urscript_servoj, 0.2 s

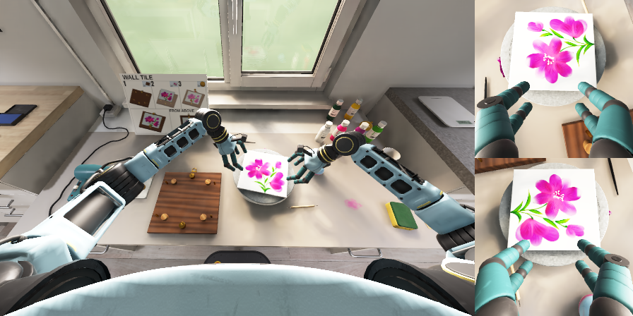R joints 22 59 -35 106 81 -70 40, 448 -226 104, 10 46 -88, 98 -21 0, 69, tips 19 -43 131, 19 42 131, -19 43 131, -19 -43 131. L joints 51 18 -58 77 73 -81 33, 495 -8 112, -10 -46 -88, -98 21 1, 70, tips 19 43 131, 19 -43 131, -19 -43 131, -19 43 131. Torso joints 724. Base. Head 0 55. Camera 126 -2 653, 57 0 -82, 0 -100 0
servoj([0.3819, 1.0289, -0.6062, 1.8494, 1.4134, -1.2280, 0.6927]) # right
rq_move(97) # right
set_thumb([0.019, -0.043, 0.131]) # right
set_index([0.019, 0.042, 0.131]) # right
set_middle([-0.019, 0.043, 0.131]) # right
set_ring([-0.019, -0.043, 0.131]) # right
servoj([0.8860, 0.3102, -1.0070, 1.3395, 1.2741, -1.4067, 0.5775]) # left
rq_move(95) # left
set_thumb([0.019, 0.043, 0.131]) # left
set_index([0.019, -0.043, 0.131]) # left
set_middle([-0.019, -0.043, 0.131]) # left
set_ring([-0.019, 0.043, 0.131]) # left
set_torso([0.724])
set_base([0.000, 0.000, 0.0000])
set_head([-0.0011, 0.9599])

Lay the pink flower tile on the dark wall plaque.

set_index([0.019, 0.043, 0.131]) # right
servoj([0.8762, 0.2939, -1.0134, 1.3210, 1.2621, -1.3834, 0.5703]) # left
set_index([0.019, -0.043, 0.130]) # left
set_head([0.0013, 0.9587])
